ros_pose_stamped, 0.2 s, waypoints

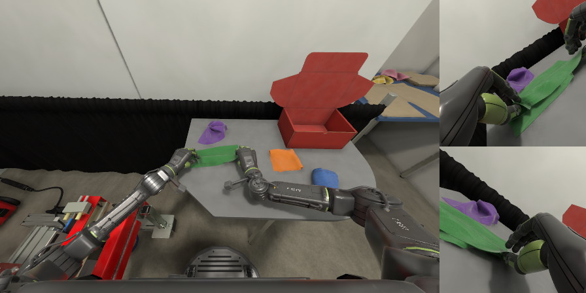R 535 -90 811, 67 10 -74, 73 10 67, 6, tips 15 38 124, 21 58 125, 4 58 125, -13 59 122, -27 60 109. L 520 112 809, 54 -40 -74, -69 31 -66, 0, tips 14 -41 124, 21 -55 126, 4 -55 126, -13 -54 121, -28 -57 109. Base. Head 0 48. Camera 101 0 1360, 67 0 -74, 0 -100 0
right_pose: {position: {x: 0.5346, y: -0.0896, z: 0.8114}, orientation: {x: 0.611, y: 0.704, z: 0.276, w: 0.234}}
right_gripper: {position: 0.0057}
right_thumb: {thumb_x: 0.0153, thumb_y: 0.0376, thumb_z: 0.1240}
right_index: {index_x: 0.0210, index_y: 0.0580, index_z: 0.1250}
right_middle: {middle_x: 0.0042, middle_y: 0.0584, middle_z: 0.1254}
right_ring: {ring_x: -0.0127, ring_y: 0.0586, ring_z: 0.1218}
right_little: {little_x: -0.0275, little_y: 0.0601, little_z: 0.1091}
left_pose: {position: {x: 0.5199, y: 0.1124, z: 0.8086}, orientation: {x: -0.487, y: 0.796, z: -0.331, w: 0.136}}
left_gripper: {position: 0.0000}
left_thumb: {thumb_x: 0.0143, thumb_y: -0.0405, thumb_z: 0.1243}
left_index: {index_x: 0.0215, index_y: -0.0546, index_z: 0.1260}
left_middle: {middle_x: 0.0040, middle_y: -0.0551, middle_z: 0.1255}
left_ring: {ring_x: -0.0128, ring_y: -0.0543, ring_z: 0.1211}
left_little: {little_x: -0.0282, little_y: -0.0570, little_z: 0.1095}
base: {forward: 0.0000, left: 0.0000, turn_left: 0.000}
head: {pan: -0.001, tilt: 0.837}

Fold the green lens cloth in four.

right_pose: {position: {x: 0.5359, y: -0.0894, z: 0.8121}, orientation: {x: 0.611, y: 0.704, z: 0.276, w: 0.234}}
right_gripper: {position: 0.0166}
right_thumb: {thumb_x: 0.0152, thumb_y: 0.0313, thumb_z: 0.1248}
right_index: {index_x: 0.0209, index_y: 0.0627, index_z: 0.1250}
right_middle: {middle_x: 0.0042, middle_y: 0.0626, middle_z: 0.1252}
right_ring: {ring_x: -0.0127, ring_y: 0.0625, ring_z: 0.1218}
right_little: {little_x: -0.0275, little_y: 0.0640, little_z: 0.1091}
left_pose: {position: {x: 0.5217, y: 0.1120, z: 0.8097}, orientation: {x: -0.485, y: 0.798, z: -0.332, w: 0.134}}
left_gripper: {position: 0.0154}
left_thumb: {thumb_x: 0.0157, thumb_y: -0.0314, thumb_z: 0.1242}
left_index: {index_x: 0.0207, index_y: -0.0635, index_z: 0.1256}
left_middle: {middle_x: 0.0038, middle_y: -0.0614, middle_z: 0.1254}
left_ring: {ring_x: -0.0127, ring_y: -0.0614, ring_z: 0.1212}
left_little: {little_x: -0.0281, little_y: -0.0633, little_z: 0.1095}
base: {forward: 0.0000, left: -0.0002, turn_left: 0.000}
